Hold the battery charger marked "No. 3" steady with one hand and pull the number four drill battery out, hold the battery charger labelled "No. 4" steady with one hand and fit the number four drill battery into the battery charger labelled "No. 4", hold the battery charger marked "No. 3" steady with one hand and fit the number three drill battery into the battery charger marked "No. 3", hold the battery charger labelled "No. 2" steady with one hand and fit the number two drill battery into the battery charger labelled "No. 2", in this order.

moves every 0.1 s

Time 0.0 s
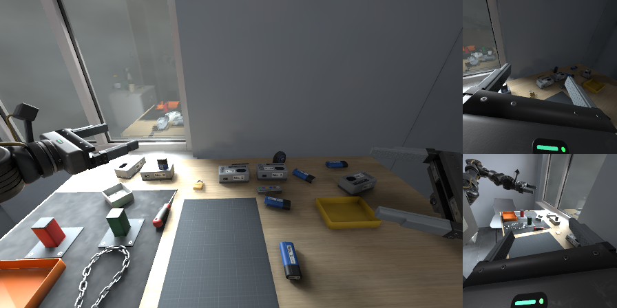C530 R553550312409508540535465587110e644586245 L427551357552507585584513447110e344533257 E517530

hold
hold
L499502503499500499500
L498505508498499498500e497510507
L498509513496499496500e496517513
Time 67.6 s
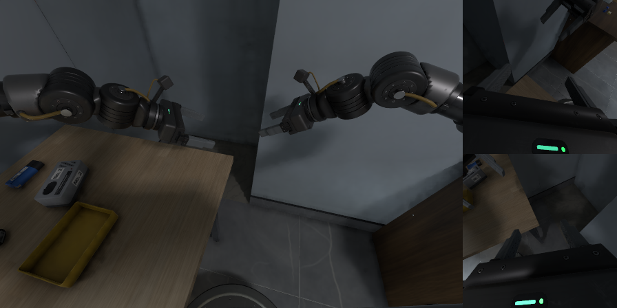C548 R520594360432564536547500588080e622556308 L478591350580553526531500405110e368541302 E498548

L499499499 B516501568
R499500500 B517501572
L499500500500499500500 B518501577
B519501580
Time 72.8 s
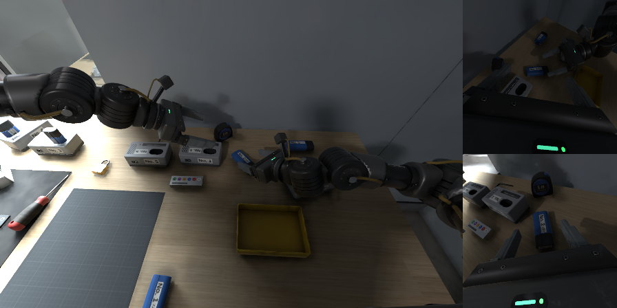C548 R510622352447550569579500561080e615591305 L479590350580553526531500405110e368541303 E498548

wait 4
R500500501
hold
hold
hold
R499501500
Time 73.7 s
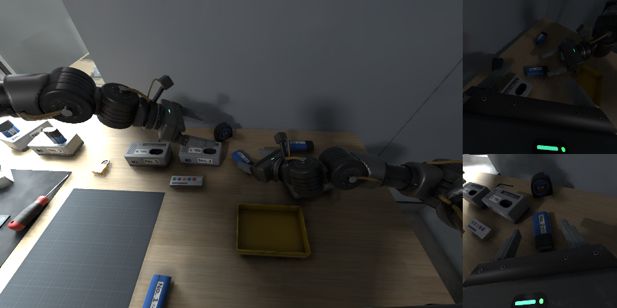C548 R510622352447550569579500561080e615591305 L479590350580553526531500405110e368541303 E498548

R498503501
R498509503e498504499
R497514505500500500485e498509497
R496517506e496515494
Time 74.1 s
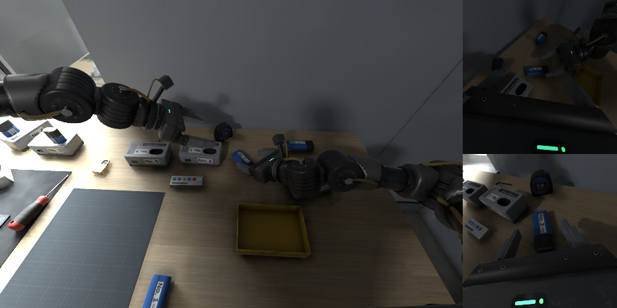C548 R509625354447550569579500561080e614593305 L479590350580553526531500405110e368541303 E498548

R496519506
R497517505
R497514504
R498509503
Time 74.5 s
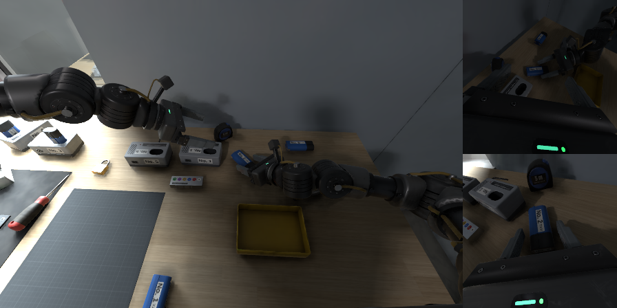C548 R507632356447550569579500561065e612599302 L479591350580553526531500405110e368542303 E498548

R499506501
hold
hold
hold
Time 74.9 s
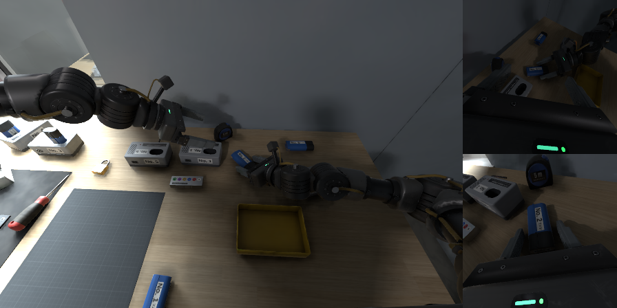C548 R507634356447550569579500561065e612600302 L479591350580553526531500405110e368542303 E498548

R499499500500500500460
R500500500500500500460
R500500500500500500460
R500500500500500500460
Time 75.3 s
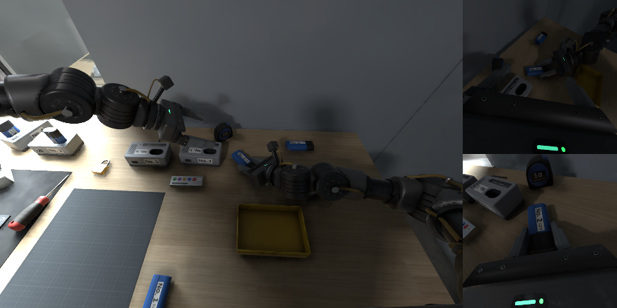C548 R507633356447550569579500561044e612600302 L479591350580553526531500405110e368542303 E498548

R500500500500500500490
R500500500500500500490
R500500500500500500490
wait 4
R500498500
R500495500
R500487500
R500478500
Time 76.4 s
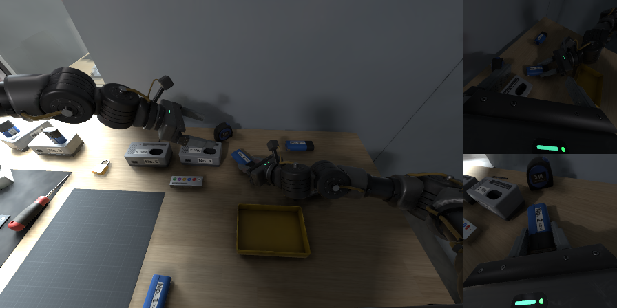C548 R507632356447550569579500561044e612599303 L479591350580553526531500405110e368542303 E498548

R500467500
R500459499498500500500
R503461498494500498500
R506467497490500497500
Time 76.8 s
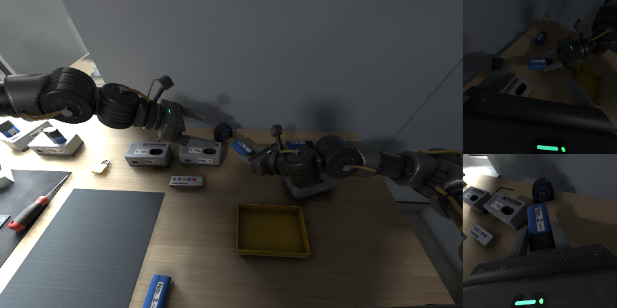C548 R507618356447552567579502561044e611584311 L479591350580553526531500405110e368542303 E498548

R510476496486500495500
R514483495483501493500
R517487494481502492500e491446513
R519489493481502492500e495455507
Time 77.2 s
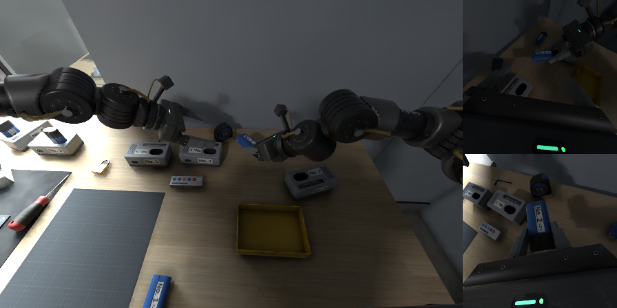C548 R512610353452569554580508560044e607562319 L479591350580553526531500405110e368542303 E498548

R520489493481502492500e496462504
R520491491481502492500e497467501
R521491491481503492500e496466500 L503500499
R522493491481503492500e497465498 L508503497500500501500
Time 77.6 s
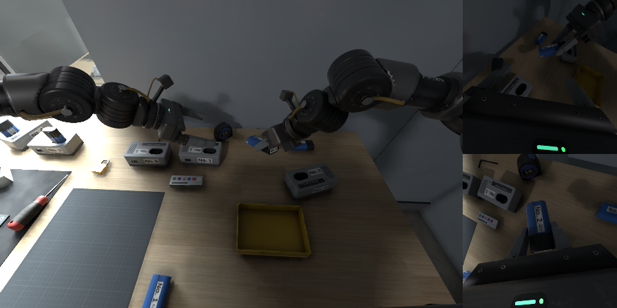C548 R520606350462585536583514554044e606547319 L479590350580553526531500405110e368541303 E498548

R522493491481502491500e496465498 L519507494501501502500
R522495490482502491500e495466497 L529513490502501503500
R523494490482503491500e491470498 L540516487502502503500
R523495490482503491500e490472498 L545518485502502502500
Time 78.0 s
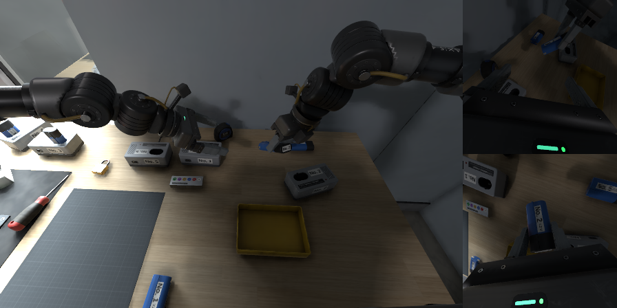C548 R529604347474596514587517547044e604535318 L489595347579556526530503404110e376542309 E498548

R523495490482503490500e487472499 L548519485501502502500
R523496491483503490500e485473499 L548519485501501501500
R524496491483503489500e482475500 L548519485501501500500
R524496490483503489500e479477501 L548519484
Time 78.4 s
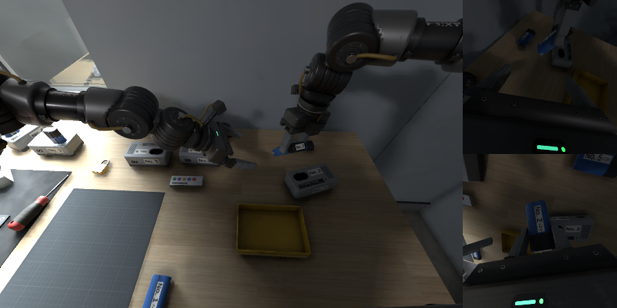C548 R538603343488599491591515539044e599524318 L509603341579556525527505404110e393546319 E498548

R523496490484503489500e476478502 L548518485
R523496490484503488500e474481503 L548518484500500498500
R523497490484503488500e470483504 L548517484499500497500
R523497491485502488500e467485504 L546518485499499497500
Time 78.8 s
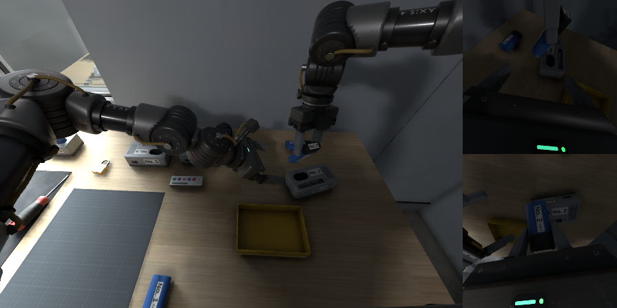C548 R548602339502595469594509533044e588517319 L528610335580555525527504404110e411554325 E498548

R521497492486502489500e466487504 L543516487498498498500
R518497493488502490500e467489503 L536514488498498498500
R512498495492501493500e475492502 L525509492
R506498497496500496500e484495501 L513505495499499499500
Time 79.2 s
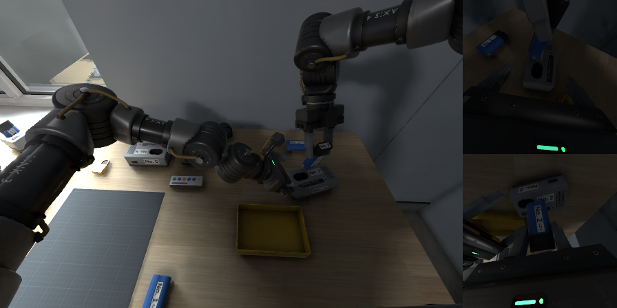C548 R555601336513588453596501529044e576513320 L542616330581554525529500404110e426561326 E498548

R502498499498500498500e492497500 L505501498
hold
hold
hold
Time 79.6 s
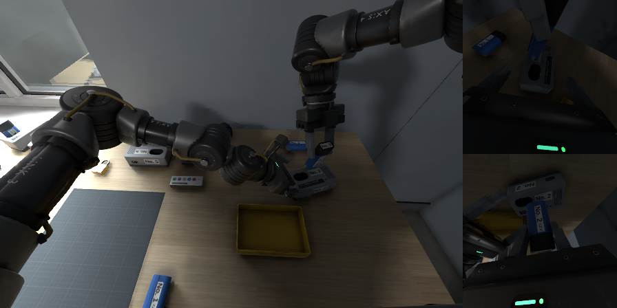C548 R555601336514587452596500529044e575512320 L544616330581553525530500404110e427562326 E498548

hold
R498500499 L500502500500500500490
R495501497498500499500e490499501 L500504500
R489503495495500498500e476499503 L501510500500501500500
R484504494492500497500e465501504 L501516500
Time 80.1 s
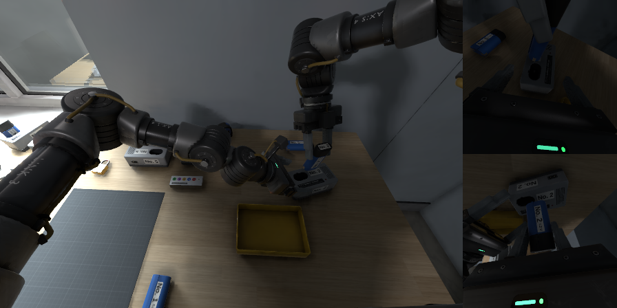C548 R553602335515585449596500529044e570512321 L544618330581553525529500404100e427563326 E498548

R483506494492500497500e464504505 L501521500
R487508495494500497500e472507505 L501522500
R493509497496500499500e486508504 L502520501501500499500
R498508498e495507503 L502517500
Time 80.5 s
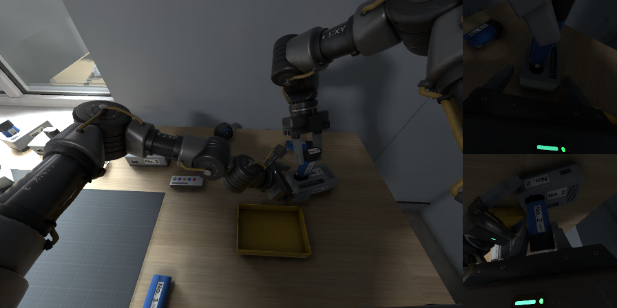C548 R548605333518579442596499530044e560514323 L545626330581553524529500404100e429570325 E498548

R500506499 L501512500
R500503500 L501506500
L500502500
hold
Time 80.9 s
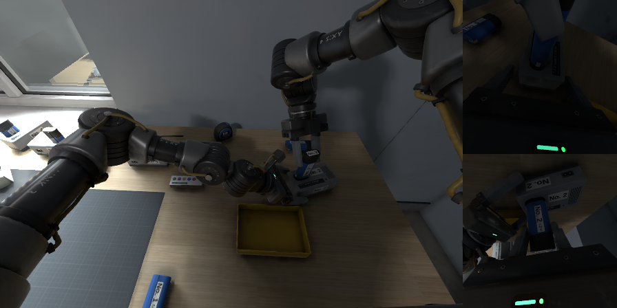C548 R548606333518579442596500529044e560515323 L545629330581552525529500404100e429573325 E498548

hold
L500499500500500500460
L500499500500500500460
L500499499500500500460
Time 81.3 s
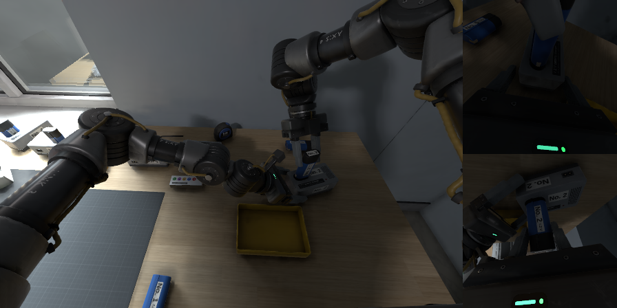C548 R548606333518579442596500529044e560515323 L545629331581553525529500404085e428573325 E498548

L500500499500500500460
L500500499500500500460
L500500500500500500490
L500500500500500500490
L500500500500500500490
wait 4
R500500500
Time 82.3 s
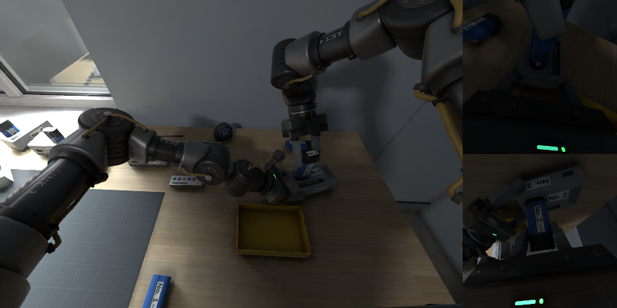C548 R548606333518579442596500529044e560515323 L545629330581553525529500404075e428573325 E498548

R500501500
R500503499
R499504499
R500505499500501499500
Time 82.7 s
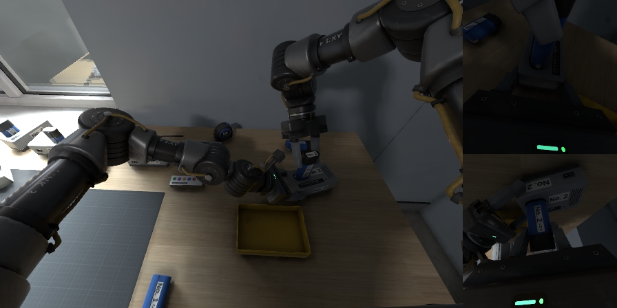C548 R548608333518579442596500529044e560516323 L545629331581553525529500404075e428573325 E498548

R500505500
R500505500500500500500
R500506500
hold
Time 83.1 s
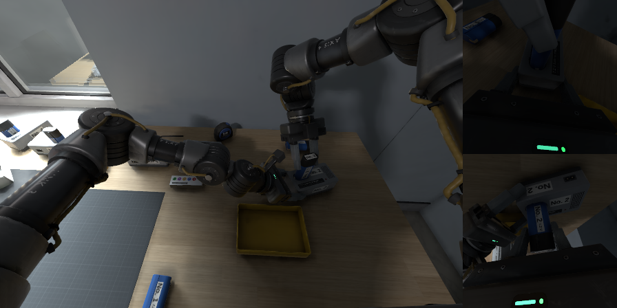C548 R548610333518579442596500529044e560518324 L545629330581553525529500404075e429573325 E498548

R500502500
hold
hold
hold
R500501499
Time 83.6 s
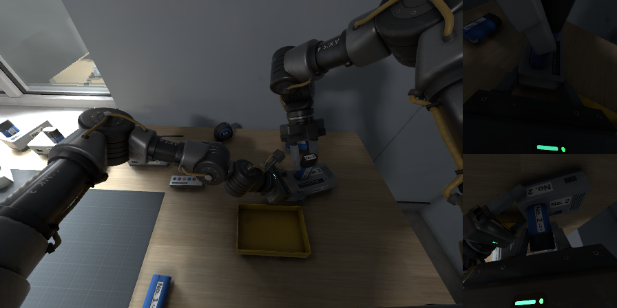C548 R548611333518579442596500529044e560519324 L545629331581553525529500404075e428573325 E498548

R500504499
R500509499
R500513500
R501516500
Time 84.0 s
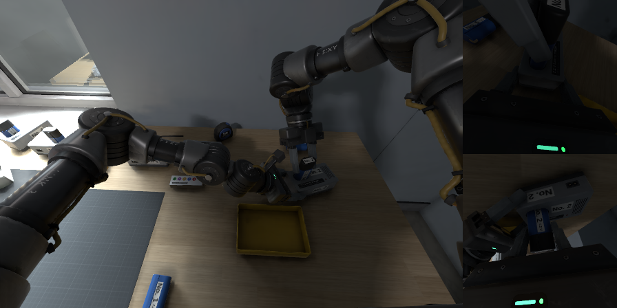C548 R548615333518579442596500529044e561521325 L545629331581553525529500404075e429573325 E498548

R500516500
R500513499
R500510499
R501511499
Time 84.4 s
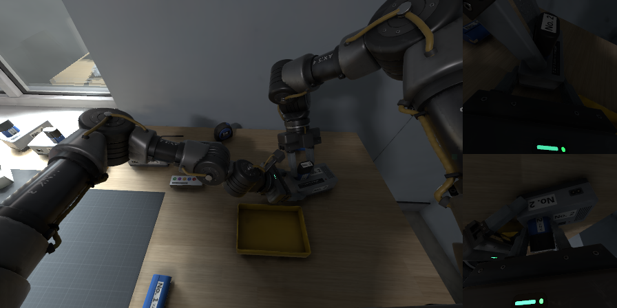C548 R548619333518579442596500529044e561525327 L545630331581553525529500404075e429573325 E498548

R501512499
R501511499
R501510499
hold
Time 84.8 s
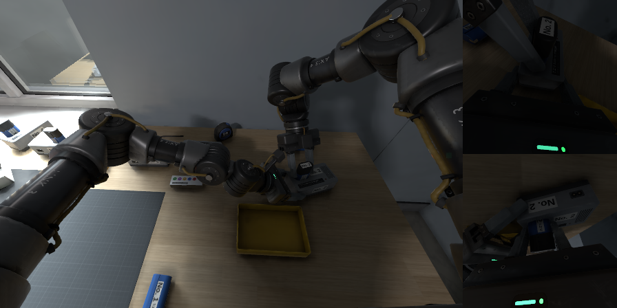C548 R548620334518579441596500529044e560526328 L545630331581553525529500404075e429573325 E498548

hold
R501505499
R501501499
R501498499
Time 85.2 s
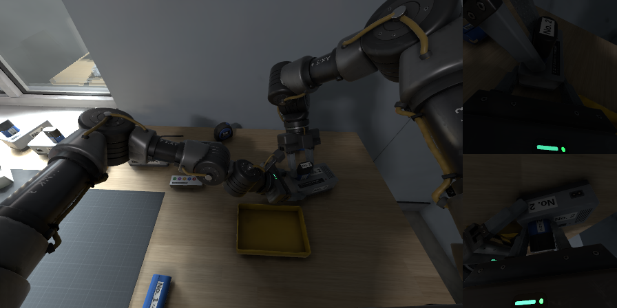C548 R548619333518579441596500529044e560526327 L545629331581552525529500404075e429573325 E498548

R501497499
hold
hold
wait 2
R499498499
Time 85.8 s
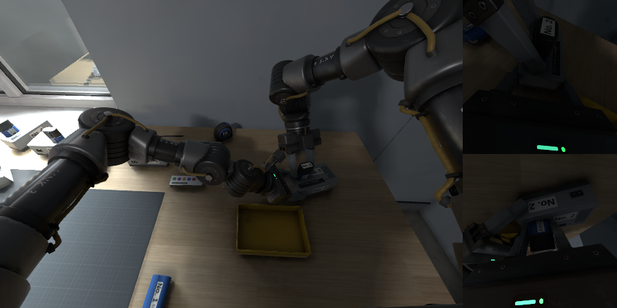C548 R548619333518579442596500529044e562525327 L545629330581553525529501404075e429573325 E498548

R500500499500500499523 L500500500500500500525
hold
L500500500
R500501500
